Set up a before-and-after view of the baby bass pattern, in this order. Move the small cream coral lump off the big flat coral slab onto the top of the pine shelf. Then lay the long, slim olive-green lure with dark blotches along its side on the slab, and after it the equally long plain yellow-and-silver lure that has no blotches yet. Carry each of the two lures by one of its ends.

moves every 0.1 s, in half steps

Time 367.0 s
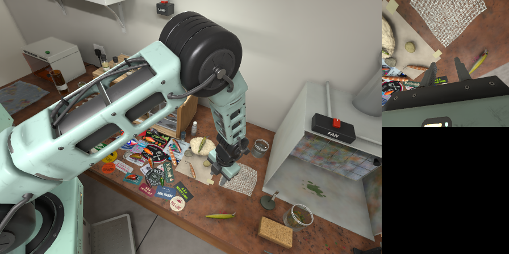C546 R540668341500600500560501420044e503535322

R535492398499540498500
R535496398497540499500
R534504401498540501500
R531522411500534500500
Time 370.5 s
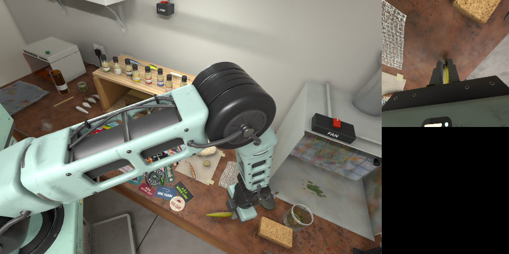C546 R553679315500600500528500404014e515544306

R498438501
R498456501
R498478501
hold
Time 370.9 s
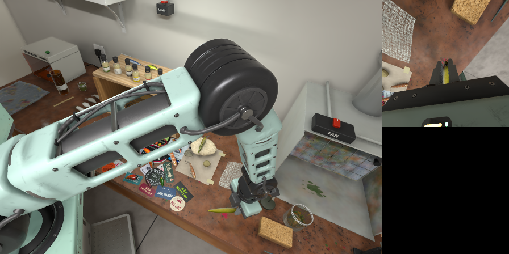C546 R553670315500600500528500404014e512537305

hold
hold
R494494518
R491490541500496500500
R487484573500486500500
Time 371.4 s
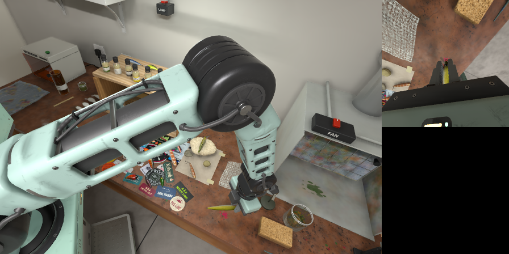C546 R552670318499600500529500404014e511537307

R485482593500476500500
R482480610500468500500
R480480617500462500500
R480482617500460500500
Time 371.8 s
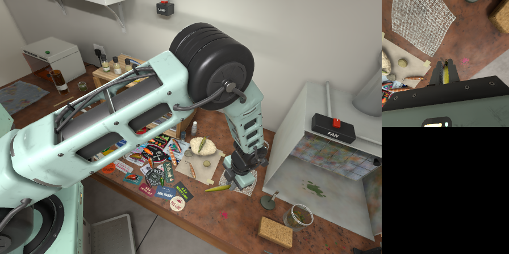C546 R550666338499600500547500412014e507537318

R481484619502458499500
R481488619502460499500
R482492616501460497500
R480498617499460498500
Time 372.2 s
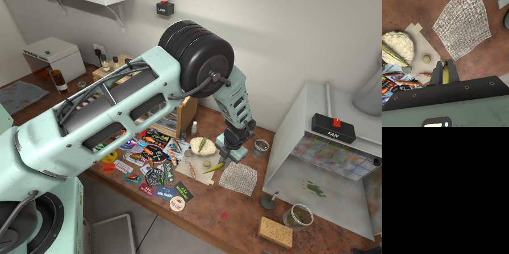C546 R546664362500600500570500428014e502540329

R480502617500458500500
R481506619500458500500
R482512616502460499500
R483524614502466499500
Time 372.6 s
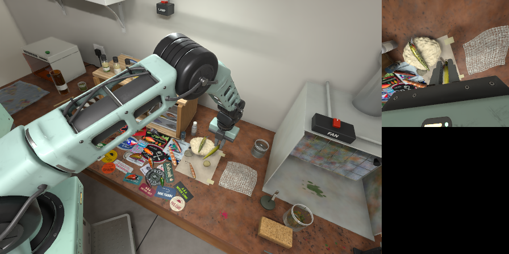C546 R543666385500600499587500451014e498550339

R485538602502474499500
R489550570500486500500
R492552536
R497544512
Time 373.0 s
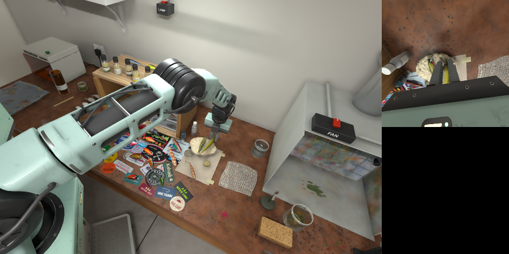C546 R541675400500600499592500462014e496567346

R499532503
hold
R499504498
hold
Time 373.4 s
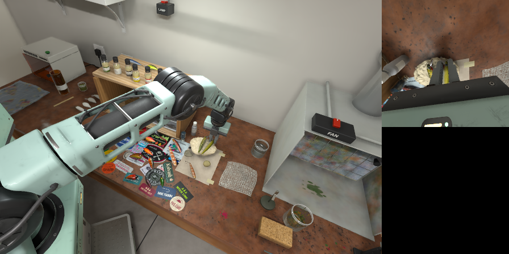C546 R541679400500600500592500461014e496572346

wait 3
R497500499
hold
hold
R499500498500500500510
R499500498500500500507
hold
hold
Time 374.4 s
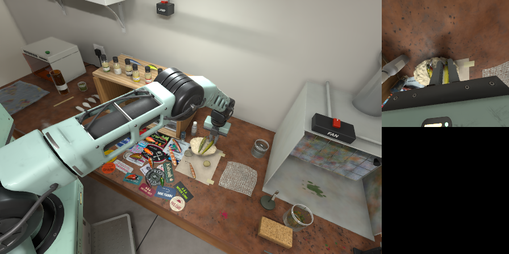C546 R541679400499600499592500461014e496572346

R497500499
hold
R497492499
R497480499
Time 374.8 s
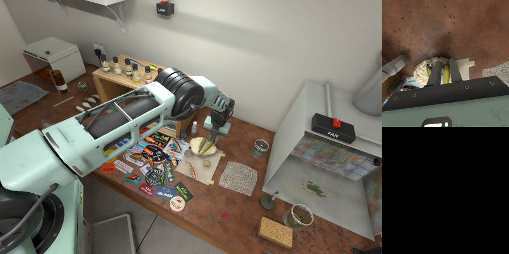C546 R540679400499600500592500461021e496572346

R499460498
R498442496
R493426490500500500540
R489418479500500500540
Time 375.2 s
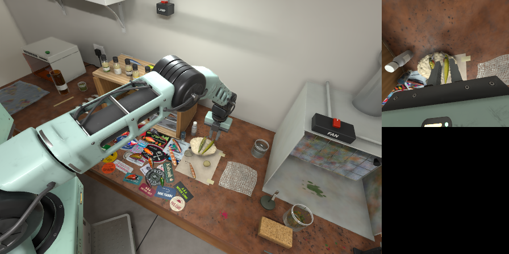C546 R540669399500600500592500461021e495562345

R486422473500500500540
R486436473500500500540
R489452479500500500534
R493468483
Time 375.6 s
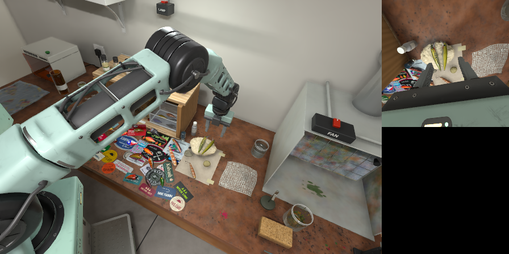C546 R538657394500600500592500461067e494547341

R495480489
R496490495
hold
hold
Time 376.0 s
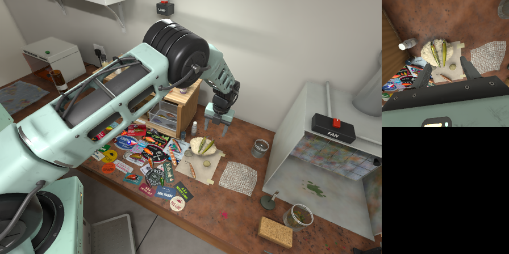C546 R538654393500600500592500461070e494544340

hold
hold
R497498499
hold
hold
R498496501
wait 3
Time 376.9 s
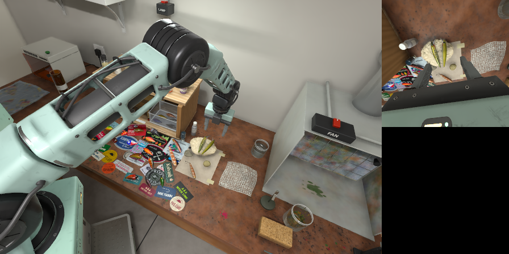C546 R538654393500600500592500461070e494544340

R497498499
hold
hold
hold
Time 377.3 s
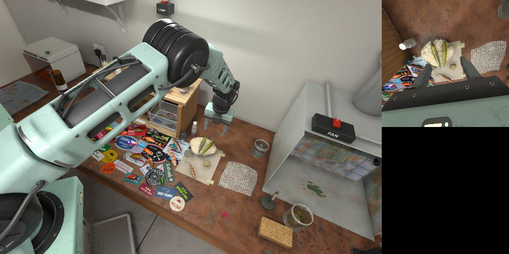C546 R538654393500600500592500461070e494544340

hold
hold
hold
hold
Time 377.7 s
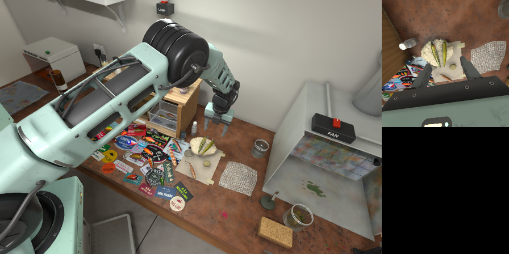C546 R538654393500600500592500461070e494544340

done
